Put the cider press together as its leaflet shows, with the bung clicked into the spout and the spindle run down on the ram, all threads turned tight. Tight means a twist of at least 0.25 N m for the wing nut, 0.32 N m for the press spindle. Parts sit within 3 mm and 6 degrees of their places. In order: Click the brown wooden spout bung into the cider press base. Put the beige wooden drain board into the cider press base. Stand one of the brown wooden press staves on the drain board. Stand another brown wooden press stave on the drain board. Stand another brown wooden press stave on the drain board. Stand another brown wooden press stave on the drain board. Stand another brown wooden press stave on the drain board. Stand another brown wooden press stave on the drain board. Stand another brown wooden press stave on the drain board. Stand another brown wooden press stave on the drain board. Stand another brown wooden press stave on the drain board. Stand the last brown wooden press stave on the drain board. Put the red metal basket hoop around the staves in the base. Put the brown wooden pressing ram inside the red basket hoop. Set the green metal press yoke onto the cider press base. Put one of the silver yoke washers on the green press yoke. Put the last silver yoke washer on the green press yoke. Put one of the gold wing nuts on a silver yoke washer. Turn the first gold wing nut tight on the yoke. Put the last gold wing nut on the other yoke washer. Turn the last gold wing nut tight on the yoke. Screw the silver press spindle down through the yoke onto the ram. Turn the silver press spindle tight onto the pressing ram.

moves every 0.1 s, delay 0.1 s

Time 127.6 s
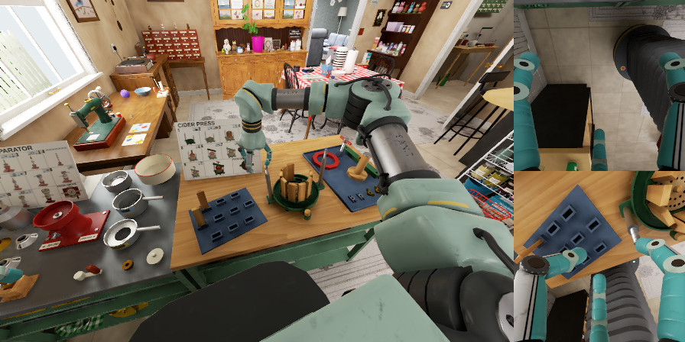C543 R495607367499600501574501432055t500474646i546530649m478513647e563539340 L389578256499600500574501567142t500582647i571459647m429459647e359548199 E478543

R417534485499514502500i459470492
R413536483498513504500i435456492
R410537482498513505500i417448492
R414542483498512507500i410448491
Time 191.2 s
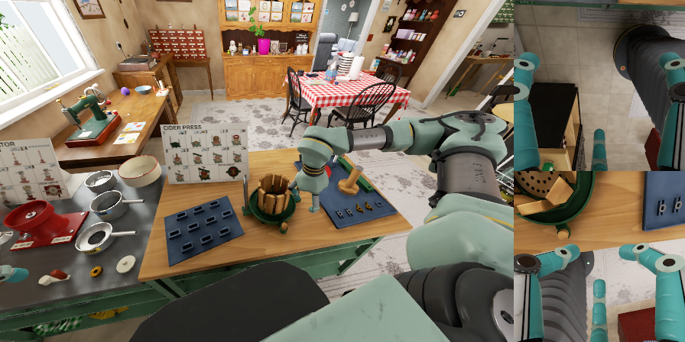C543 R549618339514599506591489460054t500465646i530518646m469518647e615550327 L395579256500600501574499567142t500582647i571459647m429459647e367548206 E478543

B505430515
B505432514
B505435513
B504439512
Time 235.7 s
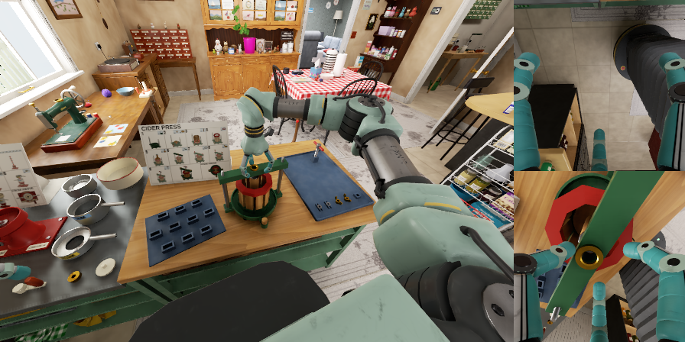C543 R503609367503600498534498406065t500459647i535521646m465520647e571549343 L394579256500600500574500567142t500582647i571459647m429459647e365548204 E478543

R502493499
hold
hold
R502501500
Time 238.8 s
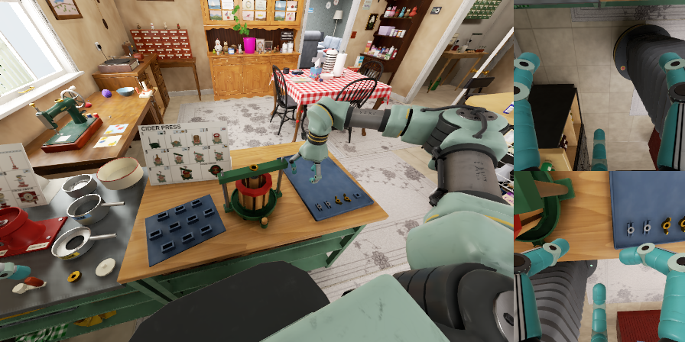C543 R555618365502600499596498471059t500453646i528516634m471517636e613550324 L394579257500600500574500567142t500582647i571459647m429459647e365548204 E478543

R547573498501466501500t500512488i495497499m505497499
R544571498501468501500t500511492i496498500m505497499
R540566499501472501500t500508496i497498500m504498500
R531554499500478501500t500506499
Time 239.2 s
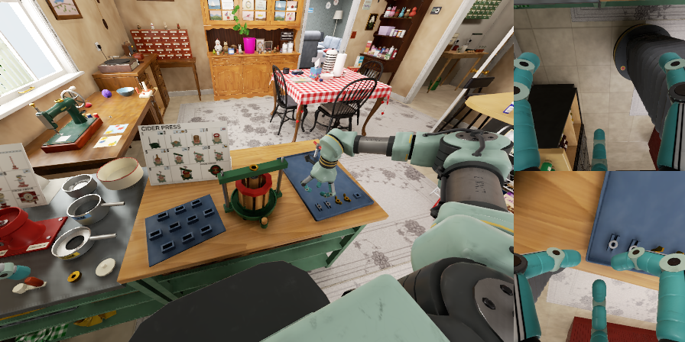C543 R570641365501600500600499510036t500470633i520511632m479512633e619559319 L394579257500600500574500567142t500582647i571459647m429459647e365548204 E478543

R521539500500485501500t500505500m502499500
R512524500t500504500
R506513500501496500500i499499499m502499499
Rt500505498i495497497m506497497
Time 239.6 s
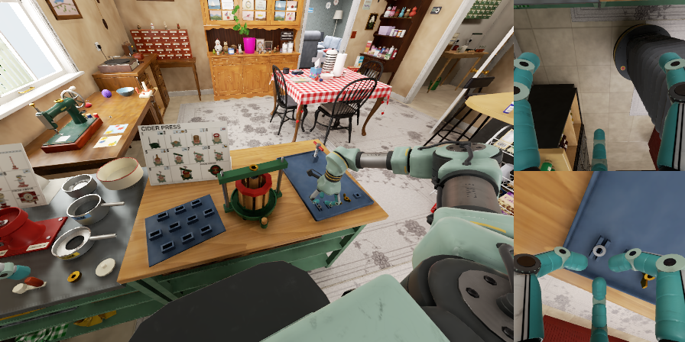C543 R578656364500600500595500530026t500477632i518510632m482510633e620564318 L394579257500600500574500567142t500582647i571459647m429459647e364548204 E478543

Rt500501499i499499499m502499499
Rt500503499i495498498m504497498
Rt500500501i502502502m497502502
R501501500i503502502m497502502
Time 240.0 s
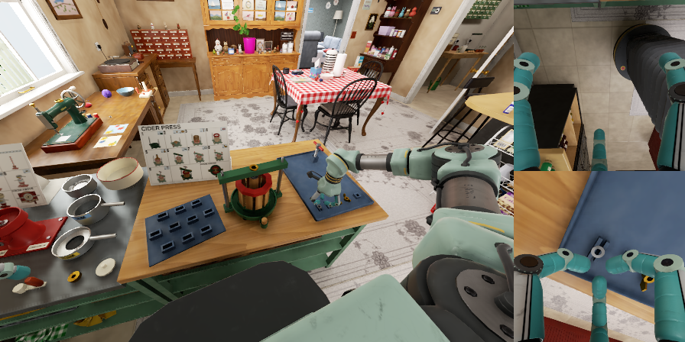C543 R578657364500600501595500531019t500480631i515508630m486508631e620565318 L394579257500600500574500567142t500582647i571459647m429459647e365548204 E478543

Rt500499501
hold
hold
R501502501
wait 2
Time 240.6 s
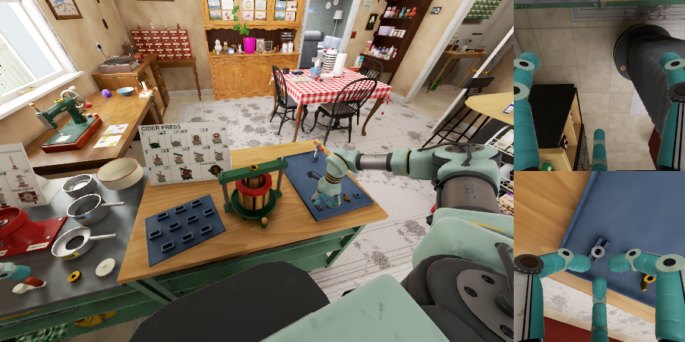C543 R578657364500600501595500531024t500480632i517510632m483510633e620565318 L394579257500600500574500567142t500582647i571459647m429459647e365548204 E478543

hold
hold
R500506500
R499511499
R499516500
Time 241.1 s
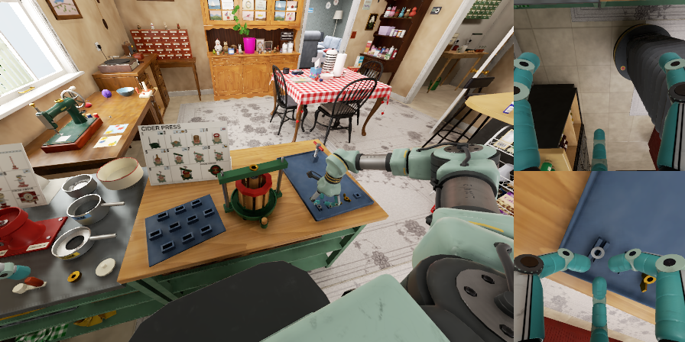C543 R578658365500600501595500531024t500480632i517510632m483510633e620565318 L394579257500600500574500567142t500582647i571459647m429459647e365548204 E478543

R499519500
R500519500
R500518500
R501514500
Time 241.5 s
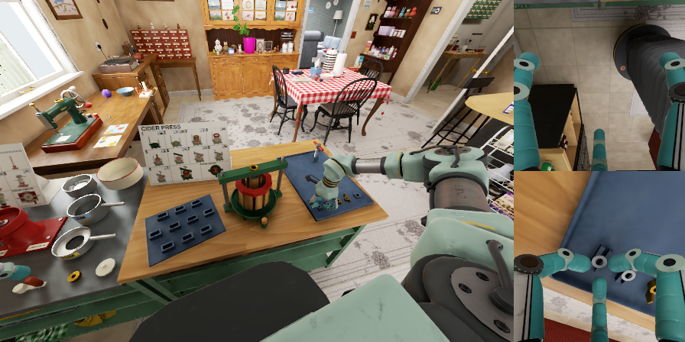C543 R577663364500600501595500531024t500480632i517510632m483510633e618567319 L394579257500600500574500567142t500582647i571459647m429459647e365548204 E478543

R501511500
hold
hold
R501503500
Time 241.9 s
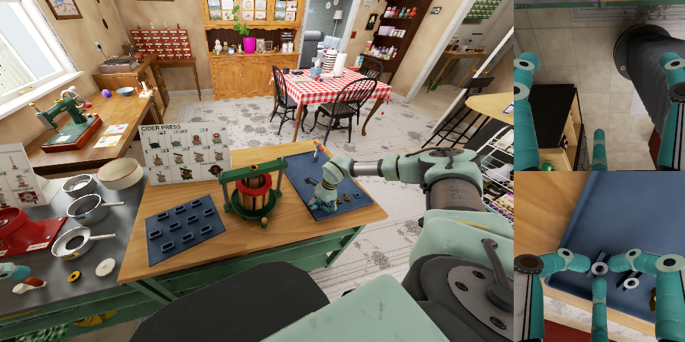C543 R577666364500600501595500531024t500480632i517510632m483510632e617569320 L394579257500600500574500567142t500582647i571459647m429459647e365548204 E478543

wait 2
Rt500505500i496498500m504498500
hold
Rt500505500i496498500m504498500
Rt500504500i496498500m503498500
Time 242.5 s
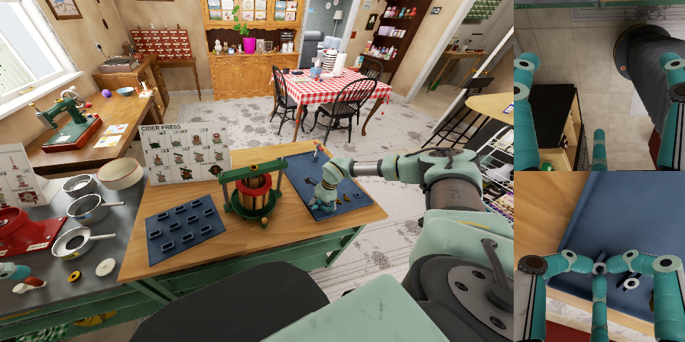C543 R577666365500600501595500531016t500484632i514508632m486508632e617569320 L394579257500600500574500567142t500582647i571459647m429459647e365548204 E478543

Rt500504501i496498501m503498501
Rt500500499i499499500m501499500
Rt500501498i497497497m504497497
Rt500502497i496497496m504497496
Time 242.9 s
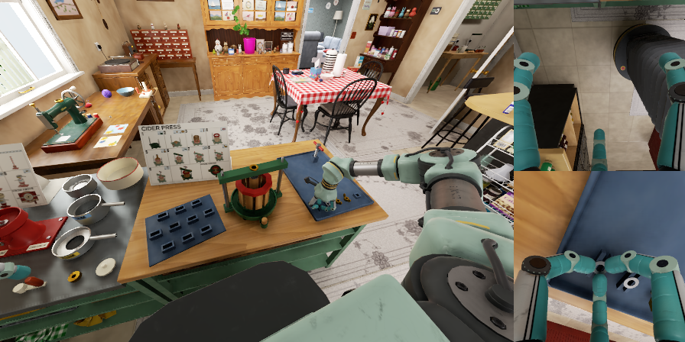C543 R577666365500600501595499531014t500486633i513508633m487508633e617569320 L394579257500600500574500567142t500582647i571459647m429459647e365548205 E478543

R501500500
R500494500
R496482502
R491467504
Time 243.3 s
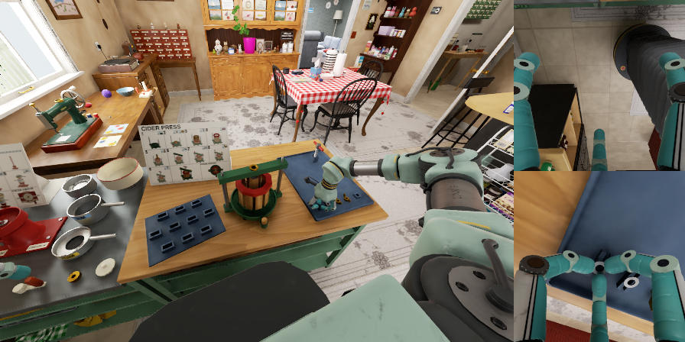C543 R577665364500600501595500531014t500485632i513507632m487507632e617569320 L394579257500600500574500567142t500582647i571459647m429459647e365548204 E478543

R485451506500499500500e497475506
R479438508e495468508
R475430509499498500500
R473427510499498500500
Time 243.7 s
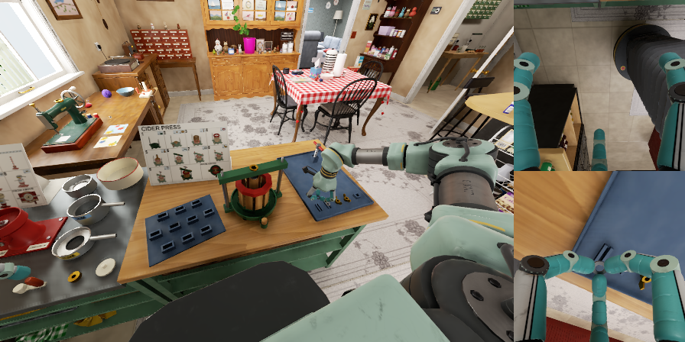C543 R571649367500600501595500532014t500485632i513507632m487507632e618563320 L394579257500600500574500567142t500582647i571459647m429459647e365548204 E478543

R472426510499497500500
R472425510
R470427510500498500500
R467432511500498500500
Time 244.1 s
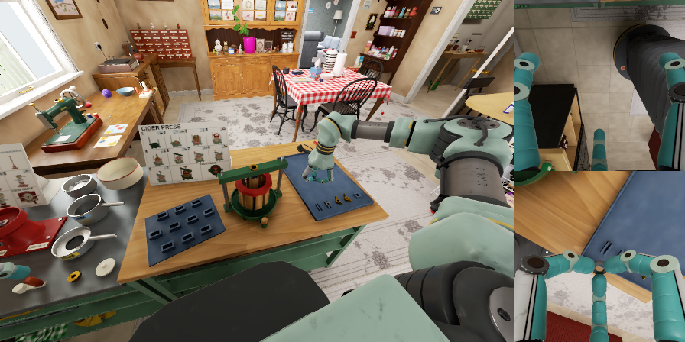C543 R562624370500600501594500534014t500485632i513507632m487507632e616552322 L394579257500600500574500567142t500582647i571459647m429459647e365548204 E478543

R460443514500498500500
R450457518499498500500
R444473520499498500500
R442487521499498500500
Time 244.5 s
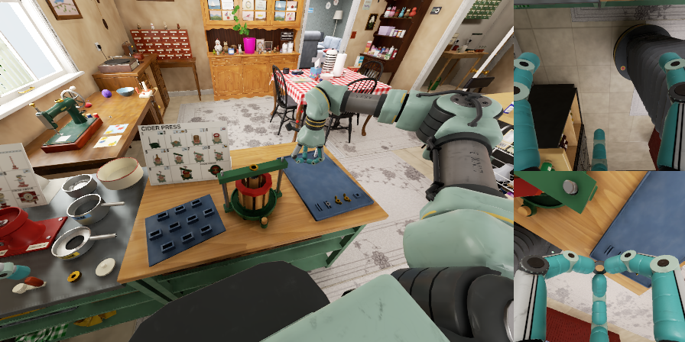C543 R550606374500600501593500536014t500485632i513507632m487507632e607543328 L394579257500600500574500567142t500582647i571459647m429459647e365548205 E478543

R450496517500498500500
R464501512
R480502506
hold
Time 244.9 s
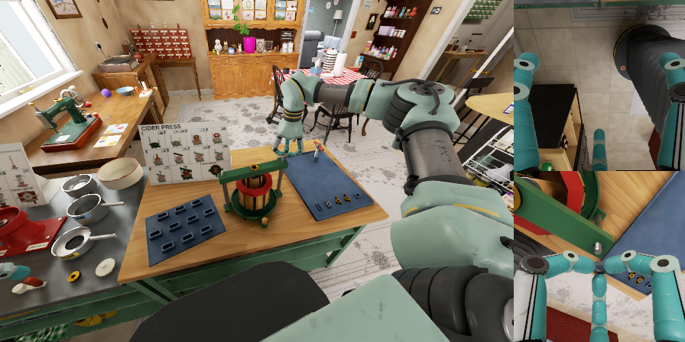C543 R532603380501600500592499538014t500485632i513507632m487507632e591540336 L394579256500600500574500567142t500582647i571459647m429459647e365548204 E478543

R499501501
hold
hold
hold
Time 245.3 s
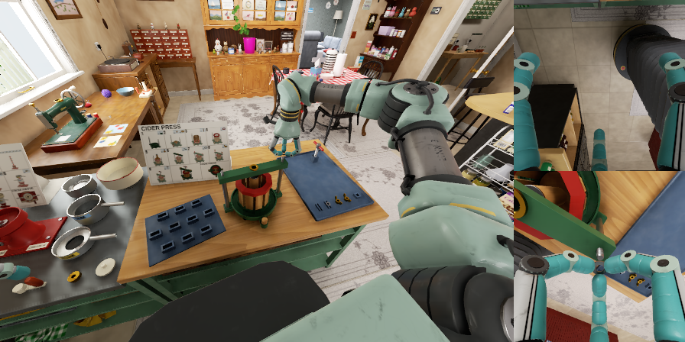C543 R530603381500600500592500538014t500485632i513507632m487507632e588540337 L394578256500600500574500567142t500582647i571459647m429459647e365548204 E478543

R501504500500500501500
R501507500
R502511501
R502513501501500501500
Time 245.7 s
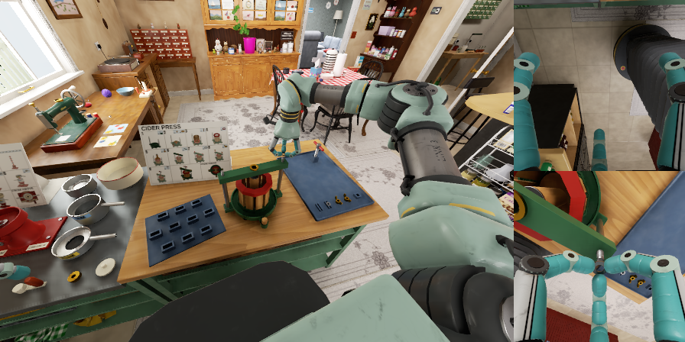C543 R530604381500600500592500538014t500485632i513507632m487507632e589541337 L394579257500600500574500567142t500582647i571459647m429459647e365548204 E478543

R502513501
R501512500
R501510500500500501500
R501510500
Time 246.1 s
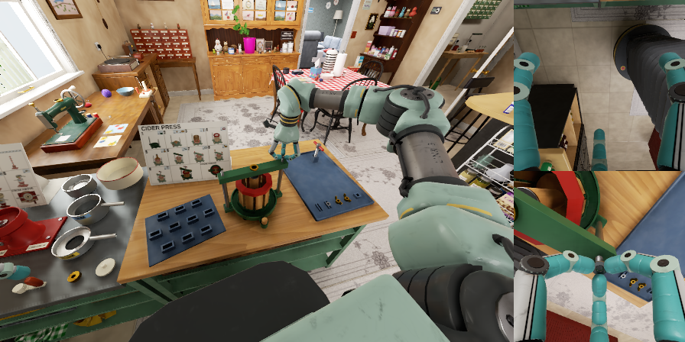C543 R530608381499600501592500538014t500485632i513507632m487507632e589543337 L394579256500600500574500567142t500582647i571459647m429459647e365548204 E478543

R501511500
R501512500
R501511500
R501509500
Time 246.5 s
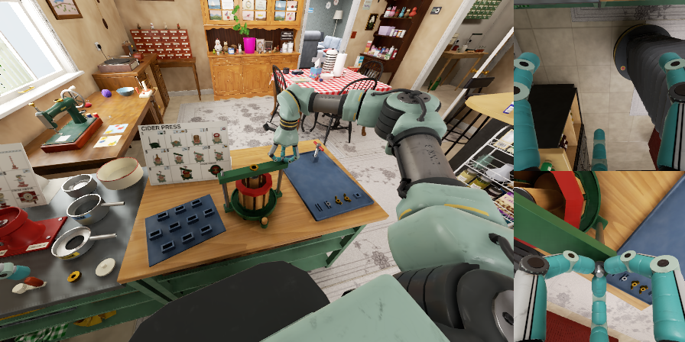C543 R530611381499600500592501538014t500485632i513508632m487507632e589545337 L394579257500600500574500567142t500582647i571459647m429459647e365548204 E478543

R502506500
hold
hold
Rt500502499i497498498m503499498
Rt500501500i499499500m501500500
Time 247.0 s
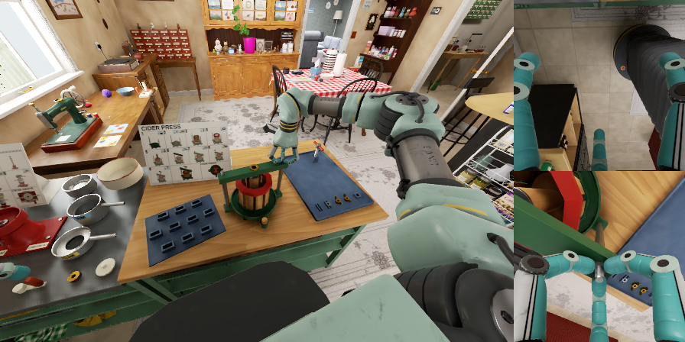C543 R530613382499600501592501538014t500485632i513508632m487507632e589546338 L394579257500600500574500567142t500582647i571459647m429459647e365548204 E478543

Rt500499500i501500500m499500500
Rt500498500i502501500m498501500
Rt500496500i503502500m497502500
Rt500496500i503502500m497502500
Ri503502500m497502500
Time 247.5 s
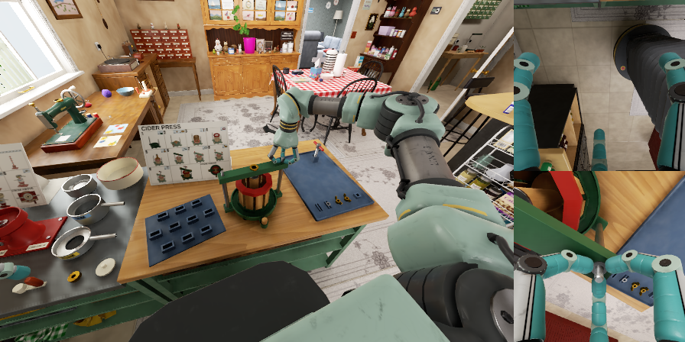C543 R530613382499600501592501538018t500483632i515509632m485508631e589546338 L394579257500600500574500567142t500582647i571459647m429459647e365548204 E478543

Rt500498500
Rm498501501
R501497499
R503493498
R509488493500501500500
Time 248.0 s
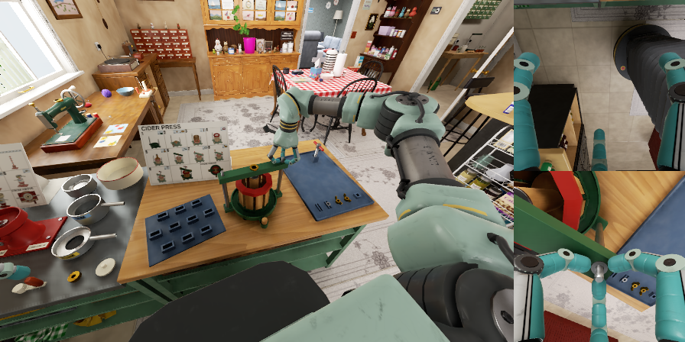C543 R530612381499600501592501538023t500480632i517510632m483509632e589546337 L394579256500600500574500567142t500582647i571459647m429459647e365548204 E478543

R518487486500504500500t500500501i500500501
R531491475500507500500
R544497466500511500500
R557503462500513500500
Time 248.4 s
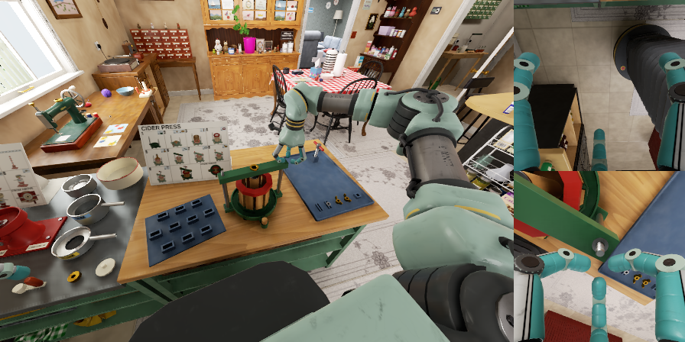C543 R536608376499600501594501534024t500480633i517510633m483510632e595544335 L394579256500600500574500567142t500582647i571459647m429459647e365548204 E478543

R565506463499514500500
R568511471499515500500
R566517479499515500500
R560531490499515500500
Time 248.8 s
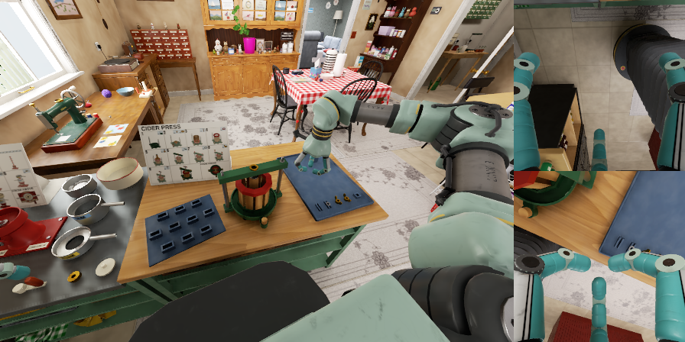C543 R557610365499600501598501518024t500480633i517510633m482510632e614546323 L394578257500600500574500567142t500582647i571459647m429459647e365548205 E478543

R553544498499515500500
R546558505499515499500
R541565508500515499500
R538570509500514499500e498517503
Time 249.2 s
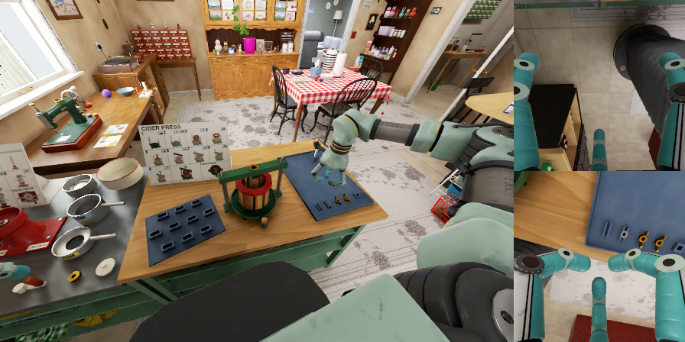C543 R574625364499600500600501501024t500480633i517510633m482510632e624553314 L394579257500600500574500567142t500582647i571459647m429459647e364548205 E478543

R536570509500514500500
R533566509500513500500
R529559507501511500500
R521546505501508500500
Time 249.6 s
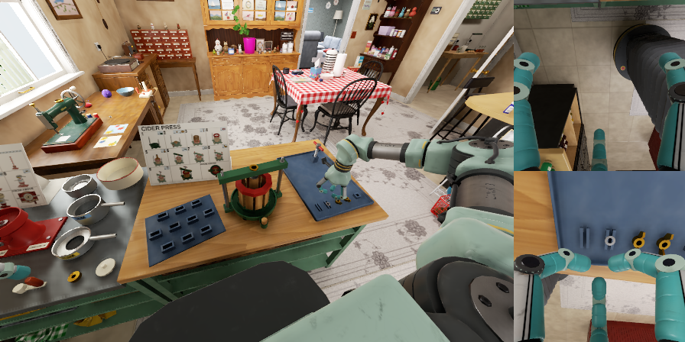C543 R585647367500600499599500485024t500480633i517510633m482510632e624560314 L394579257500600500574500567142t500582647i571459647m429459647e364548204 E478543

R514532503
R507517502
R503508501
hold
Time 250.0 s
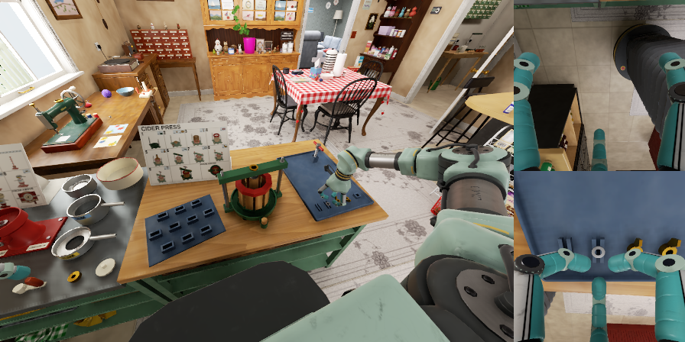C543 R589657368500600500598500479024t500480633i517510633m482510632e622564316 L394579257500600500574500567142t500582647i571459647m429459647e364548204 E478543

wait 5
R502502501
hold
hold
R501502500
hold
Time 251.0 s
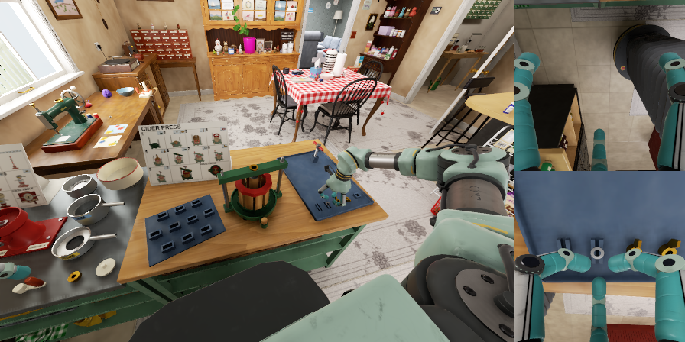C543 R589657368500600500598500479024t500480633i517510633m482510632e622565316 L394579257500600500574500567142t500582647i571459647m429459647e365548204 E478543

hold
R501506500
R500511500
R499516500
R499519500
R500520500
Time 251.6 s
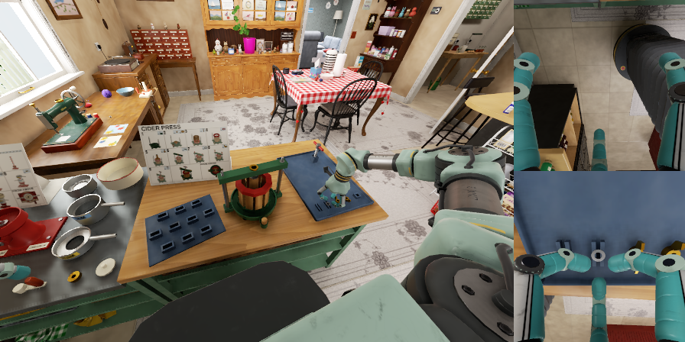C543 R589660368500600501598500479024t500480633i517510633m482510632e621566317 L394579257500600500574500567142t500582647i571459647m429459647e365548204 E478543

R500518501
R501515500
R501510500
R502507500
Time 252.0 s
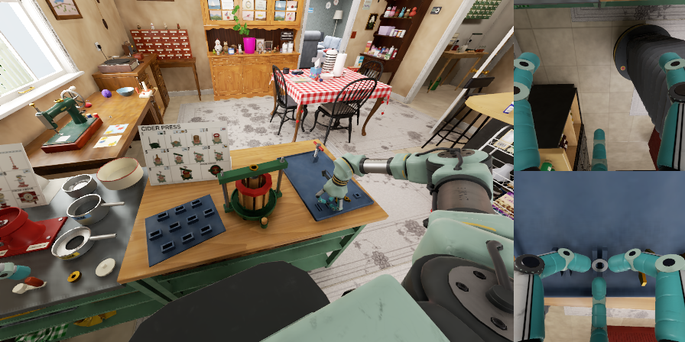C543 R589665368500600500598500480024t500480633i517510633m482510632e619568318 L394579257500600500574500567142t500582647i571459647m429459647e365548204 E478543

hold
hold
Rm500501501
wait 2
Rt500505500i496497500m504498501
hold
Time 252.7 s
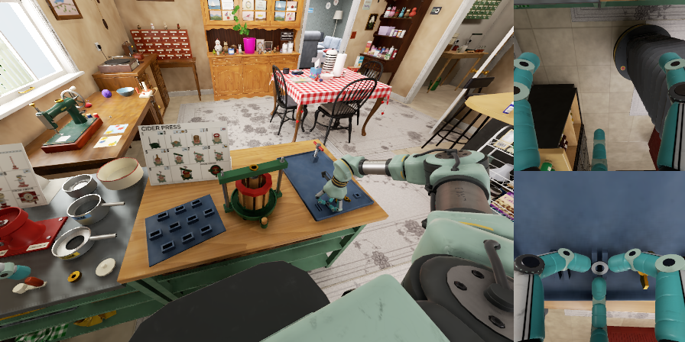C543 R589666368500600500598500479024t500480633i517510633m482510632e619569318 L394579257500600500574500567142t500582647i571459647m429459647e365548204 E478543

Rt500505500i496497500m504498501
Rt500499499i500500499m504498500
Rm504498500
Rm504498500
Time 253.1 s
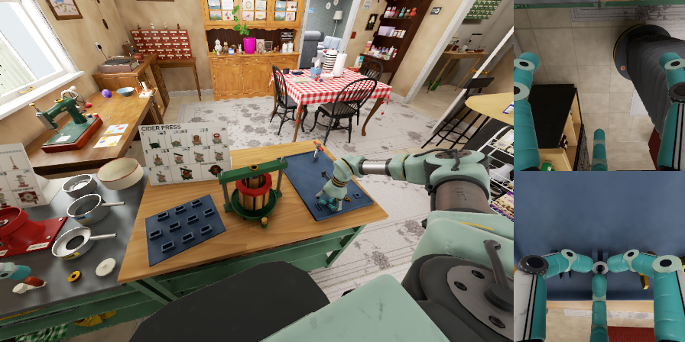C543 R589666368500600501598500479018t500483634i516510634m487508633e619569318 L394579257500600500574500567142t500582647i571459647m429459647e365548205 E478543

Rm504498501
Rm504498501
Rm504498501
Rm504498500
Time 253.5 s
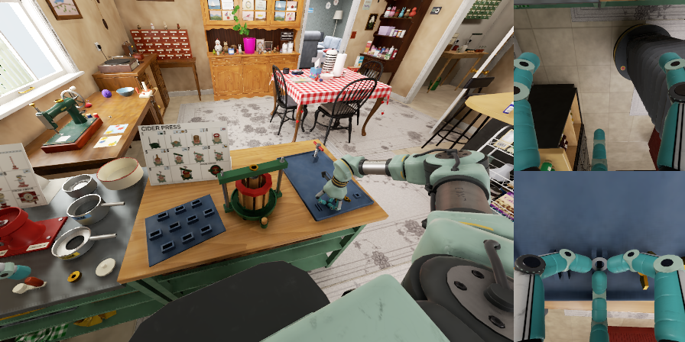C543 R589666368500600500598500479014t500482632i516510633m492504632e619569318 L394579257500600500574500567142t500582647i571459647m429459647e365548204 E478543

Rt500502499i498498499m501499499
Rt500504498i495497497m503498497
R500499500
R499495500i495496497
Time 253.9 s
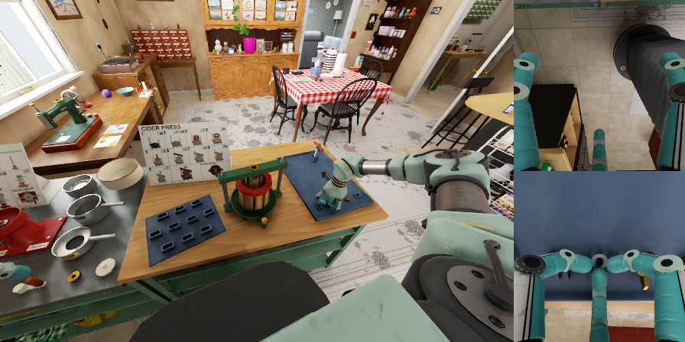C543 R589667368500600501598500479012t500482632i515509632m495503631e619569318 L394579257500600500574500567142t500582647i571459647m429459647e365548204 E478543

R492484500500498500500
R483472499500495500500t500503500
R471459498500492500500t500502500i498498499m500500501
R460450497500488500500i499498500m499501501
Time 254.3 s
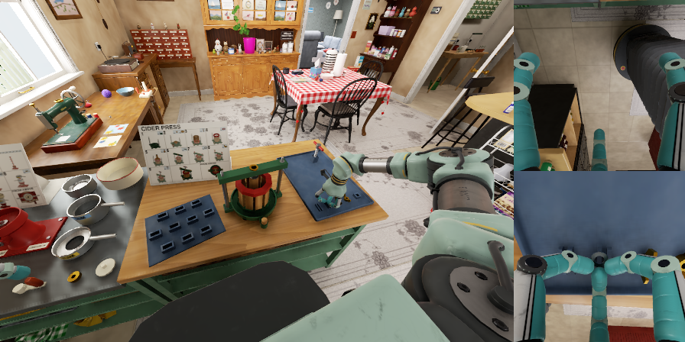C543 R587663368500600501598500480006t500484631i513508631m498501629e620567318 L394579257500600500574500567142t500582647i571459647m429459647e364548204 E478543

R452444497499486500500
R448442496499485500500i498498499e483472518
R447441496499485500500t500502499m501500500e476469521
R447441496500484500500m501499500e474469522
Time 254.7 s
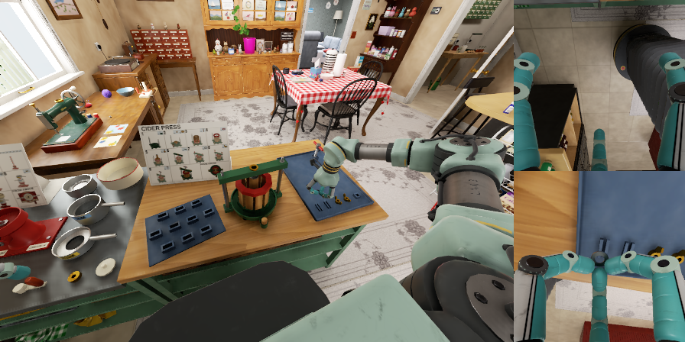C543 R571644367500600501600500496007t500485632i513508632m497502630e618560320 L394579257500600500574500567142t500582647i571459647m429459647e365548204 E478543

R446440496500484500500t500503499i497497498m502499499e467469525
R446440496499484500500i496497498m502499499
R446441495499485500500t500502499i498497499m500500501
R446441495499485500500
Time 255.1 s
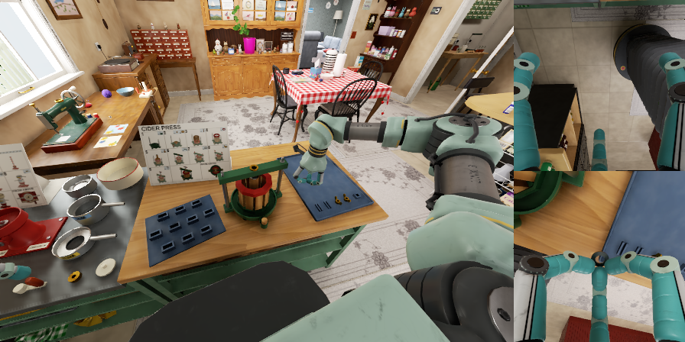C543 R553624366500600501599500514005t500485632i512509632m498501630e612551325 L394579257500600500574500567142t500582647i571459647m429459647e365548204 E478543

R444445495500484500500
R441453495500484500500t500502499
R435466495500484500500
R429479495499485501500
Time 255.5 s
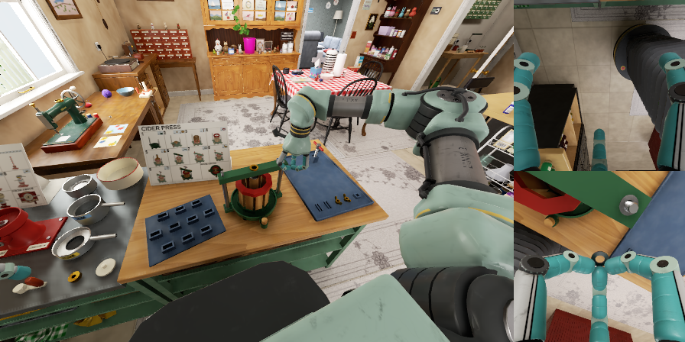C543 R534606365501600501595499532005t500485632i512508632m498501631e600540332 L394579257500600500574500567142t500582647i571459647m429459647e365548204 E478543

R424490494499485501500
R421497494499485501500
R420501494500484500500
R420503494501484500500
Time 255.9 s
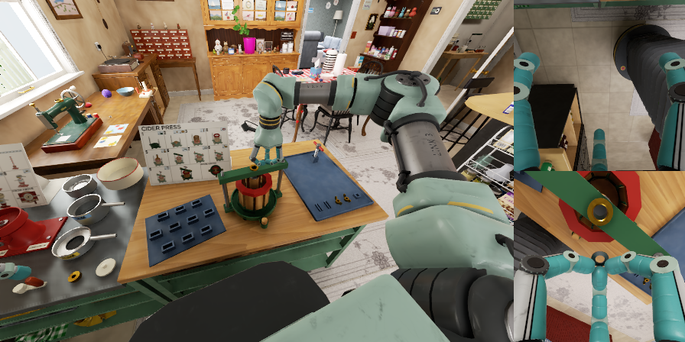C543 R510600363500600500588500548005t500485632i512508632m498501631e580536339 L394579257500600500574500567142t500582647i571459647m429459647e365548204 E478543

R424506493501485501500
R431508494500486501500
R445509495500489501500
R462508496500492501500
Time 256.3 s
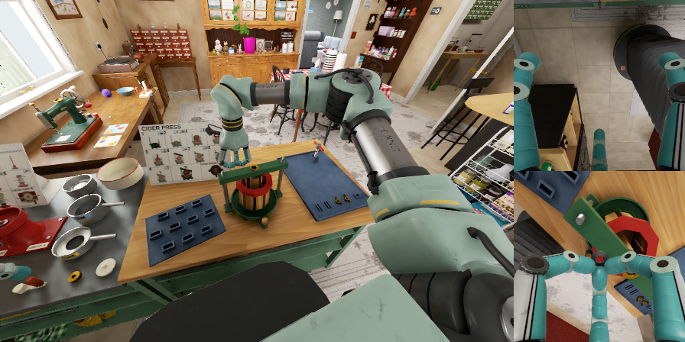C543 R484601361501600500578500562005t500485632i512508632m498501631e555536342 L394579256500600500574500567142t500582647i571459647m429459647e365548204 E478543

R479506497
R492504499
hold
hold
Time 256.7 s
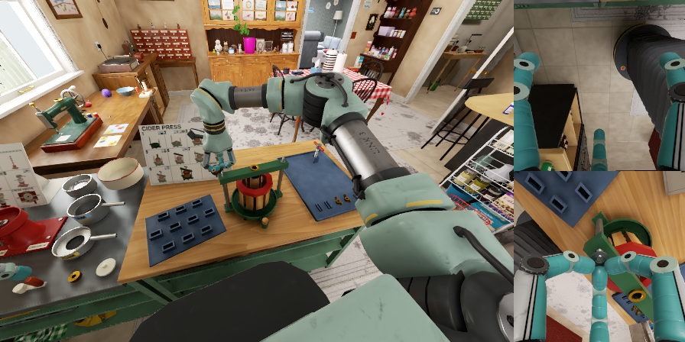C543 R473603360500600500574500568005t500485632i512508632m498501631e545537341 L395579256500600500574500567142t500582647i571459647m429459647e366548205 E478543

hold
hold
hold
hold
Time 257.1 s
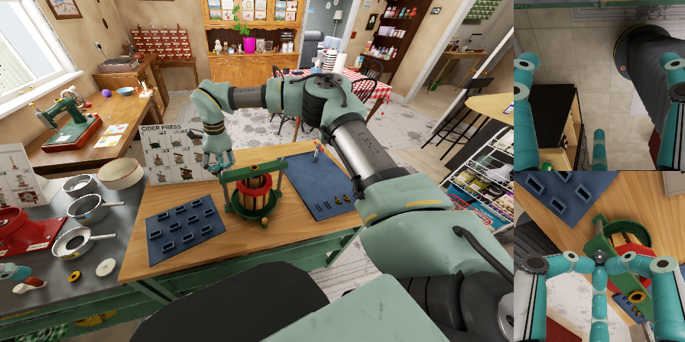C543 R473603361500600500574500568005t500485632i512508632m498501631e545538342 L394579256500600500574500567142t500582647i571459647m429459647e365548204 E478543

R503500499
hold
hold
hold
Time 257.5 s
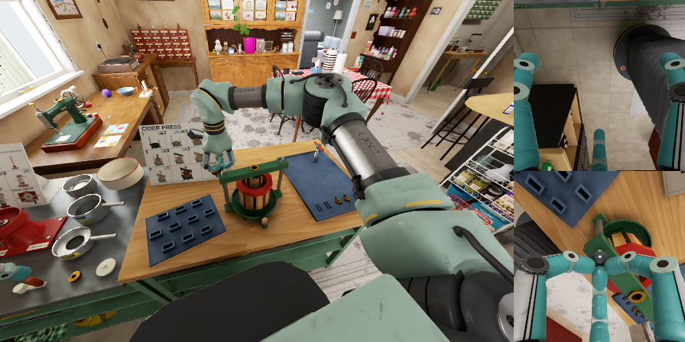C543 R473603361500600500574500568005t500485632i512508632m498501631e545538342 L394579256500600500574500567142t500582647i571459647m429459647e365548204 E478543

R502500499
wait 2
R504501498
R506502498
R509503497
R510504497
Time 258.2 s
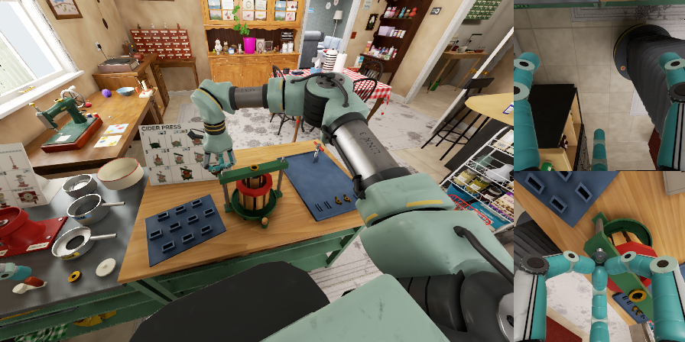C543 R474603360500600500574500567005t500485632i512508632m498501631e546537342 L394579256500600500574500567142t500582647i571459647m429459647e365548204 E478543

R510504496
R509503497500500499500
hold
hold
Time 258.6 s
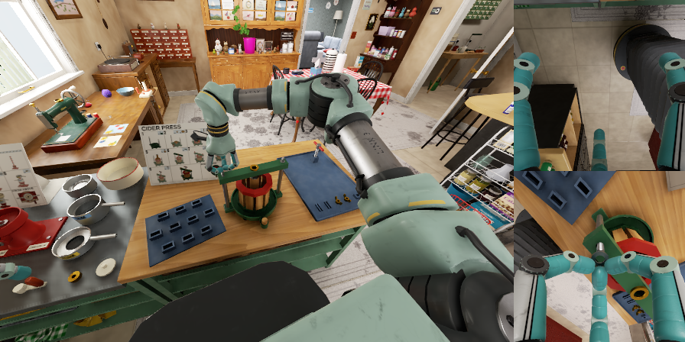C543 R476604359500600500574500568005t500485632i512508632m498501631e548538342 L394579256500600500574500567142t500582647i571459647m429459647e365548204 E478543

R502501499
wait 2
R502504499
R502508500
R502512500
